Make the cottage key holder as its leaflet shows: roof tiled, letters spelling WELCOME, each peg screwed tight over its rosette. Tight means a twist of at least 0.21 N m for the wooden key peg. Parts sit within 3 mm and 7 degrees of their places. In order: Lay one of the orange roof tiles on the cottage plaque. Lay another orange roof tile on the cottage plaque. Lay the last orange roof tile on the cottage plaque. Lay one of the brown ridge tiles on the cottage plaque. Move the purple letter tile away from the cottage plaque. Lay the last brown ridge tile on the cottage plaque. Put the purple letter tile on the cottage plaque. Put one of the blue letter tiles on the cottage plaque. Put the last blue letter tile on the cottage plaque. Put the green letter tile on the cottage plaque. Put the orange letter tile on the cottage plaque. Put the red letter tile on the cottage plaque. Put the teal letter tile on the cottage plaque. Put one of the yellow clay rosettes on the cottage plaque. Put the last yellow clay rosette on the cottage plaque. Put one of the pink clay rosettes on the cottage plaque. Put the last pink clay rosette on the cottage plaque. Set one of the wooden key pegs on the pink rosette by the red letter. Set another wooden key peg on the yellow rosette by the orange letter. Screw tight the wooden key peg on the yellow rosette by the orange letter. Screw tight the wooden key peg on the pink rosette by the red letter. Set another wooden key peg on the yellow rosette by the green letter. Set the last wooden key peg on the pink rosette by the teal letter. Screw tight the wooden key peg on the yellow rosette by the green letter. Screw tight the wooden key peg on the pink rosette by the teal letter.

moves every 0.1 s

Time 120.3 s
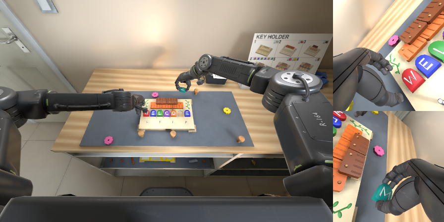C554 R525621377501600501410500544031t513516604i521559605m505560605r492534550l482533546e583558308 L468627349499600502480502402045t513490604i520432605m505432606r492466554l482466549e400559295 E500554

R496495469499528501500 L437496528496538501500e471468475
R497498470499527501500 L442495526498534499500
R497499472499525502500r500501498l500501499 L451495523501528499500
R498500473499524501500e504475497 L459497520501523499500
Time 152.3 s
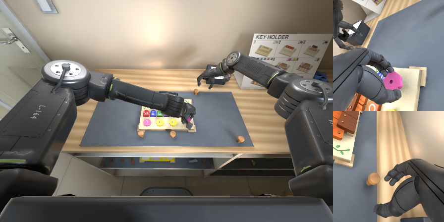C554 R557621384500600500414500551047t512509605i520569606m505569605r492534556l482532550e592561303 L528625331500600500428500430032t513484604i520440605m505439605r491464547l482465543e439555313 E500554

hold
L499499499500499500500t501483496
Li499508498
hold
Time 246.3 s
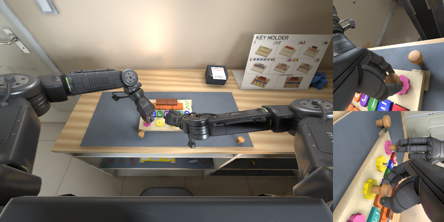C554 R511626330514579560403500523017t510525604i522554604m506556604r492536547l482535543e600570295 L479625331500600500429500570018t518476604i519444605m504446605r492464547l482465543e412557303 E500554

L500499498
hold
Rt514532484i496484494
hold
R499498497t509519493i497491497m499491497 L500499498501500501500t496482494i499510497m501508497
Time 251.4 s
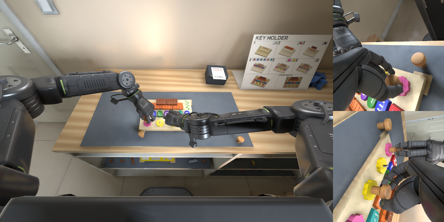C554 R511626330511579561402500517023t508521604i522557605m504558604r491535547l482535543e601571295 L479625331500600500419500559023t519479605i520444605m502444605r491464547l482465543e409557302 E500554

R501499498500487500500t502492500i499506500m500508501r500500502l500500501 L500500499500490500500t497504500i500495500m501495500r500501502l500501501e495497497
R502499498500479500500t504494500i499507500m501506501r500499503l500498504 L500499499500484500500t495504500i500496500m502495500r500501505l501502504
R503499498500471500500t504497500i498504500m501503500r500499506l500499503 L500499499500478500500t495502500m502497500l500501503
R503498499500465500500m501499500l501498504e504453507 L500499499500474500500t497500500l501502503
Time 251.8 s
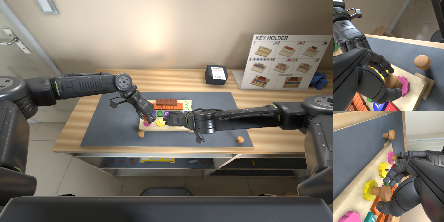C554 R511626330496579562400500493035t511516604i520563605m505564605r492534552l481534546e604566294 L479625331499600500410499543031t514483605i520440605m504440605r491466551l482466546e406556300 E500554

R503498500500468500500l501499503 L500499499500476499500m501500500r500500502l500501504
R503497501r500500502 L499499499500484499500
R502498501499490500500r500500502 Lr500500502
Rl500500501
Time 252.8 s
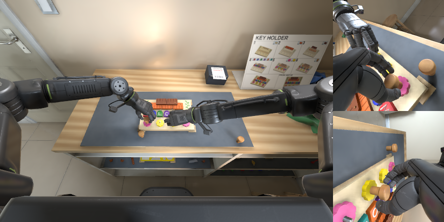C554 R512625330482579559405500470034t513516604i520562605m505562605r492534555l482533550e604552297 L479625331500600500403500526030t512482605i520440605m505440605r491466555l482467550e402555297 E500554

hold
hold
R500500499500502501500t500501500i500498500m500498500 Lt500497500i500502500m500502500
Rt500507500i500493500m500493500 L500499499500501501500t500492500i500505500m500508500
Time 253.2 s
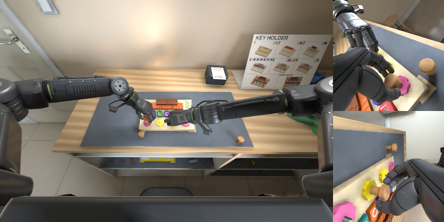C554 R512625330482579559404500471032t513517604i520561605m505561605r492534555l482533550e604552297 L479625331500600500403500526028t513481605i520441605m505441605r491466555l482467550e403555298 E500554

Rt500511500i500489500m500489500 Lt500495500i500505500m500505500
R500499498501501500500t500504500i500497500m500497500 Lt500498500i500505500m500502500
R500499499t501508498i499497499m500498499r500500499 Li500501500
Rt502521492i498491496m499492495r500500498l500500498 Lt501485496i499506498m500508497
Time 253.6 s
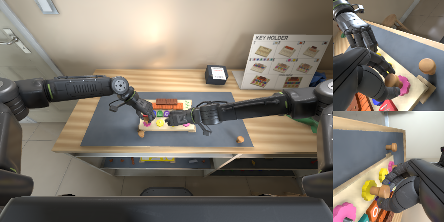C554 R511625330482579559404500472022t513522604i520557605m505556605r492534555l482533550e604554296 L479625331499600500404500527023t513479605i520444606m505443606r491466555l482467550e403555298 E500554

Rt504532486i498484494m499486493l501500498 L500499499t503473490i498512496m500514494r500500498l501499498
R499499499500501500500r500500498 Lt503472489i498513496
R499499498500505500500t504531486i498482494m500484494r500500498l501501498 L500499499501503500500t502475490i498512496r500500498
R498499498500510500500r500500498 L500499499500506500500t502475491m499513495r500500498l501500498
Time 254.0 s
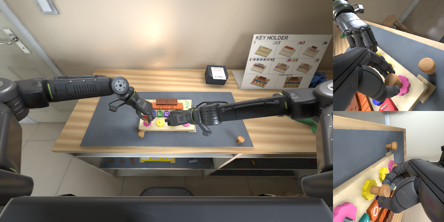C554 R511625330484579560403500474019t513524604i521556605m505555605r492534552l483533547e604555296 L479625331499600500404499528020t513477604i520445605m506444605r491466553l482466548e403555298 E500554

R498499498500515500500r500500498l500500498 L501499499500509500500r500500498e507501505
R498499498500517500500 L501499499500510500500r500500498l500500498
R498499498500519501500t505532485m499485493r500500498l500500498 L500499499500511500500
R498499499500520501500 L500499498500512500500m500512495r500500498l500500498
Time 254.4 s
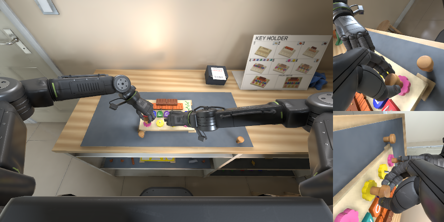C554 R511626330496579561400500493019t510523604i521554605m506555604r492534550l482533545e605563294 L479625331500600500408500539020t515477605i520445605m505445605r491466551l482466546e405556299 E500554

R498499499500520501500 L500499498500513500500t500472488i498513495m500513494r500499498
R498498499501520500500t508533485i496486495r500501498l500501499 L500499498500513500500t500469486i498515495m500515494r500499498l500499498
R498498499501520500500 L500499498500513500500t500466484i498517494m500516493r500499498
R498497498501520500500t511533485l500501499 L500499498500513500500t499466484
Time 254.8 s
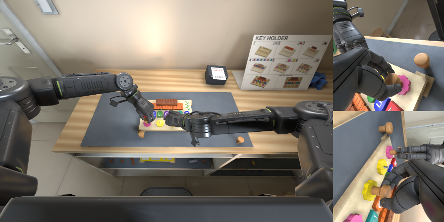C554 R511626330507579561401500512018t508523604i521554604m506555604r492535548l482534544e603571293 L479625331500600500413500550019t517476604i519444605m505446605r492465548l482466544e407557300 E500554

R498497498500520500500 L500499498500513500500t497467484r500499499l500499499
R498497499500519500500e484512508 L499499498500512500500r500499499e510500507
R498497498501514500500t512532484i497486495r500501499 L499499498500509500500
Lt494467484
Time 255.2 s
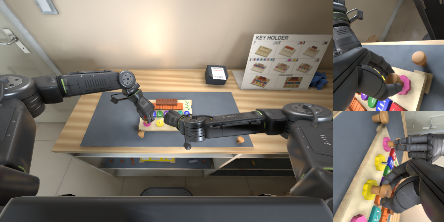C554 R511626330520579558406500533017t508524604i520554605m506555604r492535547l482535543e598575295 L479625331500600500421500561019t519476604i519444605m506446605r492464547l482465543e409556302 E500554

hold
Rt514532484i497485494
hold
Lt492467484m499515493
R499498497t508517494i498492497m499492497 Lt496482494i500509497m499508497
R500499498500499500500t499500500i499500500m500499500 L500499499500498500500t501500500i500501500m500501500
R500499499499499501500t500499500i500501500m500501500 Lt500501500i500499500m500499500
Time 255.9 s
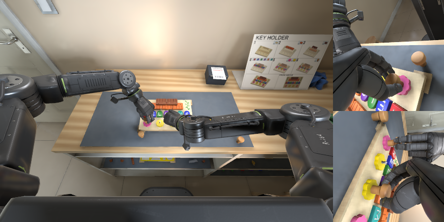C554 R511626330521578558406500534018t508524604i521555605m506555604r492536547l482535543e597575295 L479625331500600500421500562019t518477604i520444605m505446605r492464547l482465543e410556302 E500554

R500499499496500501500t500499500i500502500m500502500 L501500500501500500500t500501500i499498500m501498500
R501499501490501504500t501499500i500502500m500502500 L500500500t499501500i499498500m501498500
R502499502482501506500t501498500i500502500m500502500 Lt499502500i500497500m500498500
R502498503473500509500t503491500i499507500m500507500r500500502l500500501 Lt497508500i500493500m500492500r500502502l500501503
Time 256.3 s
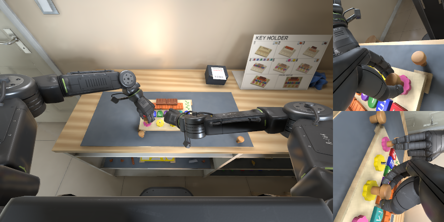C554 R511626331519584551406500534024t508521604i521558605m506558605r492536547l482535543e599573296 L480625332500600501421500561025t519480605i519441605m506443606r492464547l482465543e410556303 E500554

R502497504467500512500t503493500i499507500r500499503l500498504 Lt496506500i501494500r500503503
R502495504464500513500t503495500i499504500m500504500r500498504 L500494499t495504500i501497500m499495500r500501505l501502505
R502491505464501514500t502499500r500499505l500499502 L500485499r500500504l500500503
R501485505471501512500l500500501e502476505 L500479496500494500500r500500502l500500502
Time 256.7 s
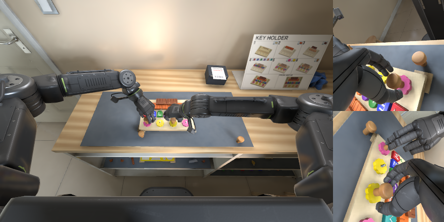C554 R512626331507598516406501534037t511514604i520564605m506564605r492534552l482533547e601566297 L480623331500600501421500562037t514485605i520436605m505436606r492466552l482467547e410556303 E500554

R500480503482501508500r500500503l501500501 L498480491500484500500r500500502l500500501
R506480499t501501500 L495486483500469500500l500500501e471485480
R518484493498501502500r500500502l500500501 L491492476500454500500r500500502e461482470
R536490487500502501500l500500501 L490496473500446500500r500500502l500500501e460478465
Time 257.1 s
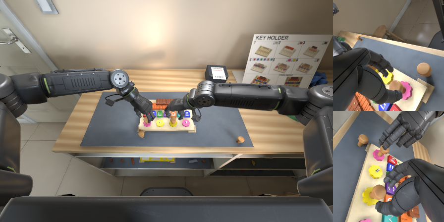C554 R512620331500600500406500535036t512515604i520564605m506564605r492534554l482533548e603560296 L479619328499600501410499544037t513486605i520436605m505436606r492466554l481466548e402551297 E500554

R554496482500504500500l500500501 L491498473500446499500l501501502
R568499478499505500500l500500501 L494498475500451499500
R575502476499505499500l500500502 L495498477500457498500
R577504475499505500500 L496500479500462498500
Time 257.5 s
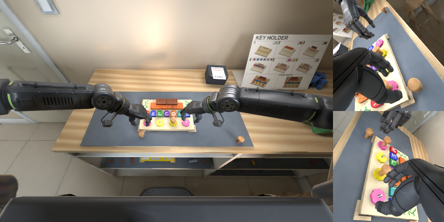C554 R533619325499600501408499539036t513515604i520564605m506564605r492534556l482533549e618558281 L475618320498600501402498481037t513486605i520436605m505436606r492466555l482467550e392544287 E500554

R577505475500505499500 L496504483500469498500
R577505475500506499500 L497511488500477499500
R577506475499506499500 L498520494
R577506475499506499500 L499522497500494500500
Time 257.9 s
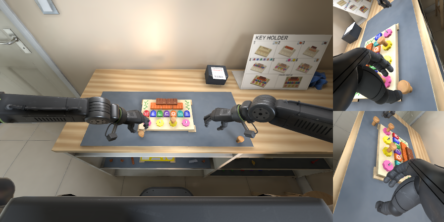C554 R554620318499600501410499544036t513515604i520564605m506564605r492534556l482533550e629555258 L474620316500600500411500455037t513486605i520436605m505436606r492466555l482467550e388548284 E500554

R578507475499505499500
R571509477500505499500 L500507499
R560512480500504500500
R542512485
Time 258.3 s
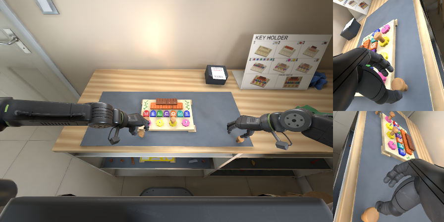C554 R580623310499600501414499550036t513515604i520564605m506564605r492534556l482533550e632551239 L474625316500600500412500452037t513486605i520436605m505436606r492466555l482467550e388551284 E500554

R524509492
hold
hold
hold
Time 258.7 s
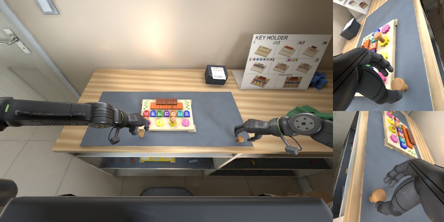C554 R586625308499600500414499551036t513515604i520564605m506564605r492534556l482533550e632550236 L474625316500600500412500452037t513486605i520436605m505436606r492466555l482467550e388551284 E500554

hold
R500506500500501499500t500497500i500502500m499502500 L499507499t499502500i500498500m500498500
R501513501499501498500 L498514500
R501516501 L498517500
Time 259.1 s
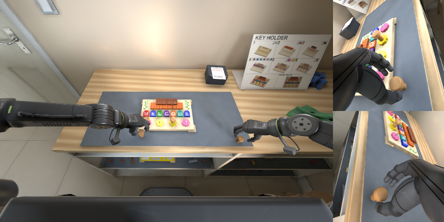C554 R587628309500600500414500552040t512513604i520565605m505565605r492534556l482533550e632551237 L474628316499600500412500452040t513487605i520434605m505434606r492466555l482467550e389552284 E500554

R500513501 L499514499
R499508500 L499509499
R499503499
hold
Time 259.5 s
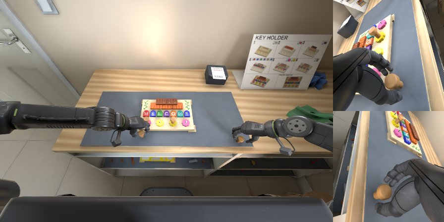C554 R587631309501600499414501552041t512512604i520566605m505566605r492534556l482533550e632551239 L474631316500600500412500452041t513487605i520434605m505434606r492466555l482467550e389554285 E500554

hold
hold
hold
hold
L500499499
hold
R499499500
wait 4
L499500499500499499500t500493500i500506500m500506500
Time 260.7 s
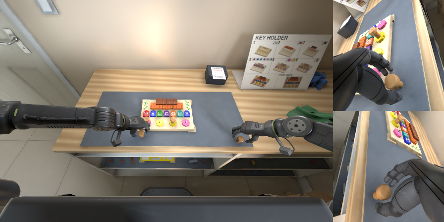C554 R587631309501600499414501552041t512512604i520566605m505566605r492534556l482533550e632551239 L474631316499600500412500452041t513487605i520434605m505434606r492466555l482467550e389554285 E500554

L499500500t500488500i500512500m500512500
Lt500487500i500512500m500513500
Lt500496499i500502499m500502499
Lt501489497i499504499m500504498r500500498l500500498
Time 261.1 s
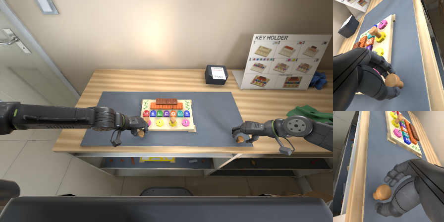C554 R587631309501600499414501552041t512512604i520566605m505566605r492534556l482533550e632551239 L474631316500600500413500451023t512479605i520444606m505444606r492466555l482467550e389554284 E500554

L499499499t502481493i499508497m500508496
L499493499t502478493i498511497m500511496r500500497
L499486499t502480493l501500498e499487500
L500476499i498512496m499512495r500500498e498482499
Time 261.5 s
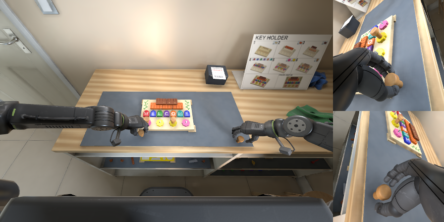C554 R587631309501600499414501552041t512512604i520566605m505566605r492534556l482533550e632551239 L473629316500600500413500451020t513476604i520443605m505443605r492466553l482467548e389553284 E500554

L500468499t502480493m499511496r500500498l501500498
L500463499i499512497r500500498l500500498
L500462500
L505468503500494500500t501479493i499511497r500500498l500500498
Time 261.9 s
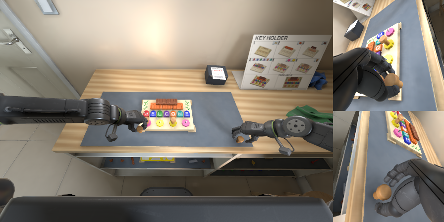C554 R587631309501600499414501552041t512512604i520566605m505566605r492534556l482533550e632552239 L474619316500600500413501451020t513476604i520444605m504444605r492466550l482467546e387547282 E500554

L512476508500485500500
L524486516499469500500
L536493525500455500500r500499498l500499499e540511546
L545496532501444500500
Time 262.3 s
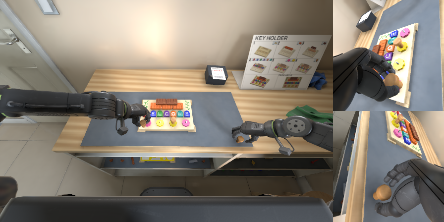C554 R587631309501600499414501552041t512512604i520566605m505566605r492534556l482533550e632552239 L480613320499600499429498430020t512476604i521445605m504444605r492466549l482467544e393547289 E500554

L549498534502441499500e573512561
L542502527502451499500e569506550
L530508518502465499500r499499499l500499499e558496535
R499499498 L515515509502481500500e538495520
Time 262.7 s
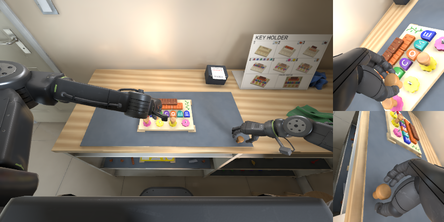C554 R586631309501600499414501552041t512512604i520566605m505566605r492534556l482533550e632551239 L493613330500600499478499403020t512476604i521445605m504444605r492465547l482466543e414549305 E500554

L505520504502491500500e525492512
Re500501501 L500520501e515495507
L499516500e509497504
L499510499e505500502
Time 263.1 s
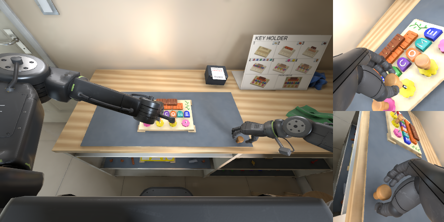C554 R587631309501600499414501552041t512512604i520566605m505566605r492534556l482533550e632552239 L495619331500600500485500401020t512476604i521445605m504444605r491465547l482465543e421547309 E500554

L500504499e502500501
Le502498501
hold
hold
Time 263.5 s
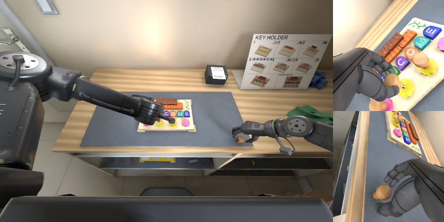C554 R587631309501600499414501552041t512512604i520566605m505566605r492534556l482533550e632551239 L495621331500600500485500401020t512476604i521445605m504444605r491465547l482465543e421547309 E500554

hold
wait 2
L500500498
L501500497
L501502497
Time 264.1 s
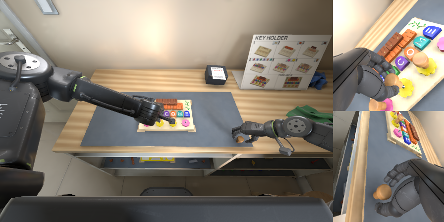C554 R587631309501600499414501552041t512512604i520566605m505566605r492534556l482533550e632552239 L495621331500600500486500401020t512476604i521445605m504444605r491465547l482465543e422547309 E500554

L500503498
L499505499
L499505499
L499505499
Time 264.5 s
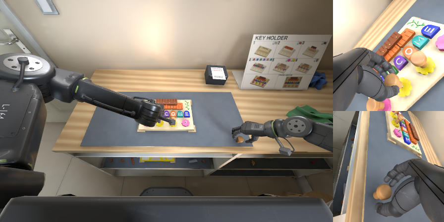C554 R587631309501600499414501552041t512512604i520566605m505566605r492534556l482533550e632552239 L495622331500600500485500401020t512476604i521445605m504444605r491465547l482465543e422548309 E500554

L499505499
hold
hold
hold
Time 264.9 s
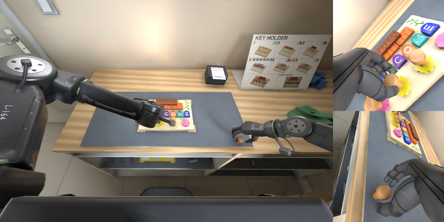C554 R587631309501600499414501552041t512512604i520566605m505566605r492534556l482533550e632552239 L495624331500600500486500401019t512476604i521445605m504444605r491465547l482465543e422549309 E500554

R499499498501499501500t500503500i500497500m500498500
Rt500509500i500492500m500493500 L500500499
Rt500512500i500488500m500489500
R499500499t500511500i500489500m500489500
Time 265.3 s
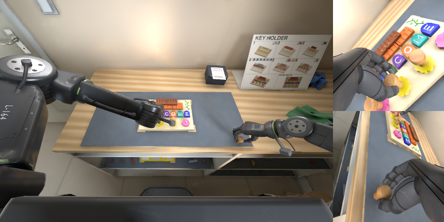C554 R587631308500600500414500551023t512521604i520557605m505557605r492534556l482533550e632551238 L495624331500600500486500401019t512476604i521445605m504444605r491465547l482465543e422549310 E500554

Rt500501500i500499500m501500500
R499499499t501509498i499497499m500498499r500500498l500500498
R499497499t502518494i498493497m500494497l501500498 Lt503479493i497511497m501511496r500499500
R497493500500498500500t502520493i498491497m500492497r500500497
